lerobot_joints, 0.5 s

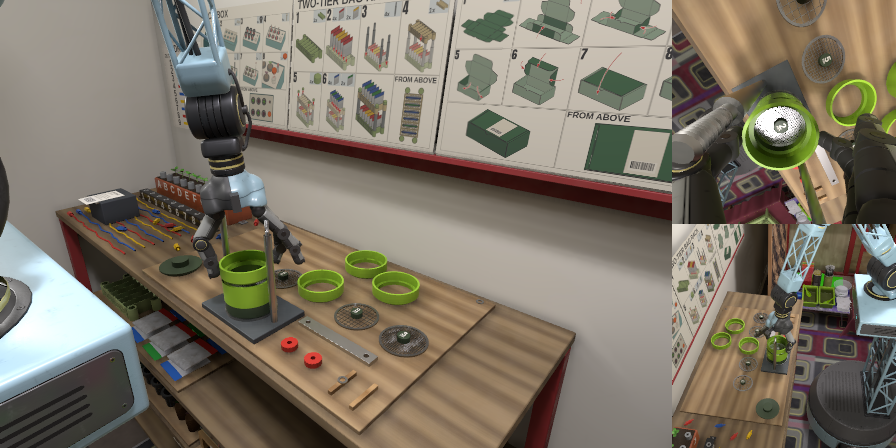R joints -27 31 1 130 -17 17 75, 511 214 907, 7 -5 -100, 85 -52 9, 94, tips 0 -64 176, 30 103 174, 0 54 178, -30 95 176. Torso joints 557. Base. Camera 81 -400 1275, 69 62 -38, 66 -75 -2
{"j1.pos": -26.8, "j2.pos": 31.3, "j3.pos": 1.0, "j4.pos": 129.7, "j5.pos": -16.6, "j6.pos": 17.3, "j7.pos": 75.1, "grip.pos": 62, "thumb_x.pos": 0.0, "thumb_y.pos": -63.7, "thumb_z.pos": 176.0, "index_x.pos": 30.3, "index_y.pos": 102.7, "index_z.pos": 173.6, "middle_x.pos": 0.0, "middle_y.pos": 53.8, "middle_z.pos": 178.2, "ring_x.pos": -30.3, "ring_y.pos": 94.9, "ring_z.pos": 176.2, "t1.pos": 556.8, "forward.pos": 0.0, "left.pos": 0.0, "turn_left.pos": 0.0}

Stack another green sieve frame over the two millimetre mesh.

{"j1.pos": -27.3, "j2.pos": 32.4, "j3.pos": 0.4, "j4.pos": 129.8, "j5.pos": -16.8, "j6.pos": 16.0, "j7.pos": 75.3, "grip.pos": 52, "thumb_x.pos": 0.0, "thumb_y.pos": -52.7, "thumb_z.pos": 176.1, "index_x.pos": 30.3, "index_y.pos": 107.9, "index_z.pos": 170.0, "middle_x.pos": 0.0, "middle_y.pos": 38.6, "middle_z.pos": 177.1, "ring_x.pos": -30.3, "ring_y.pos": 94.5, "ring_z.pos": 176.3, "t1.pos": 556.8, "forward.pos": 0.0, "left.pos": 0.0, "turn_left.pos": 0.0}
